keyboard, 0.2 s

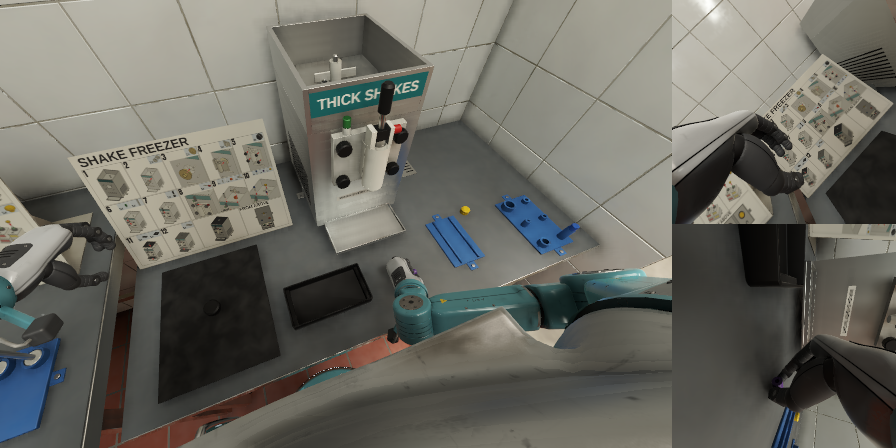R 201 610 267, 62 71 33, -47 0 88, 3, tips 16 34 124, 16 60 125, 7 45 63. L -392 375 186, -6 95 31, 17 31 -93, 36, tips 16 -21 124, 24 -72 125, 6 -72 125. Base. Camera 1343, 0 82 57, 100 0 0

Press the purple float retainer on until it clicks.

R> x3 thumb -1 -3 0 index 0 2 0
